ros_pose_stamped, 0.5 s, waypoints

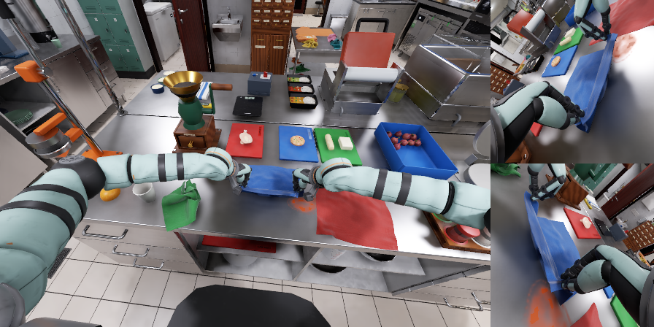R 487 -134 940, 0 1 -100, 86 50 0, 0, tips 11 31 105, 20 39 104, 3 42 106. L 488 54 941, 0 0 -100, -82 57 0, 0, tips 11 -37 103, 20 -37 104, 3 -38 105. Base. Head 6 46. Camera 89 7 1488, 67 7 -74, 10 -100 0
right_pose: {position: {x: 0.4870, y: -0.1336, z: 0.9400}, orientation: {x: -0.498, y: -0.867, z: -0.003, w: 0.002}}
right_gripper: {position: 0.0000}
right_thumb: {thumb_x: 0.0108, thumb_y: 0.0311, thumb_z: 0.1052}
right_index: {index_x: 0.0196, index_y: 0.0390, index_z: 0.1045}
right_middle: {middle_x: 0.0030, middle_y: 0.0422, middle_z: 0.1059}
left_pose: {position: {x: 0.4879, y: 0.0545, z: 0.9407}, orientation: {x: 0.462, y: -0.887, z: 0.001, w: 0.001}}
left_gripper: {position: 0.0000}
left_thumb: {thumb_x: 0.0109, thumb_y: -0.0373, thumb_z: 0.1033}
left_index: {index_x: 0.0205, index_y: -0.0368, index_z: 0.1037}
left_middle: {middle_x: 0.0030, middle_y: -0.0381, middle_z: 0.1048}
base: {forward: 0.0000, left: 0.0000, turn_left: 0.000}
head: {pan: 0.098, tilt: 0.799}

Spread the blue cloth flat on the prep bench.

right_pose: {position: {x: 0.4316, y: -0.1335, z: 0.9099}, orientation: {x: -0.487, y: -0.873, z: -0.004, w: 0.003}}
right_thumb: {thumb_x: 0.0144, thumb_y: 0.0513, thumb_z: 0.0977}
right_index: {index_x: 0.0158, index_y: 0.0283, index_z: 0.1000}
right_middle: {middle_x: 0.0038, middle_y: 0.0350, middle_z: 0.1028}
left_pose: {position: {x: 0.4319, y: 0.0540, z: 0.9100}, orientation: {x: 0.449, y: -0.894, z: 0.000, w: 0.004}}
left_gripper: {position: 0.0004}
left_thumb: {thumb_x: 0.0146, thumb_y: -0.0508, thumb_z: 0.0977}
left_index: {index_x: 0.0162, index_y: -0.0297, index_z: 0.1005}
left_middle: {middle_x: 0.0040, middle_y: -0.0329, middle_z: 0.1019}
base: {forward: 0.0000, left: 0.0004, turn_left: 0.000}
head: {pan: 0.116, tilt: 0.794}
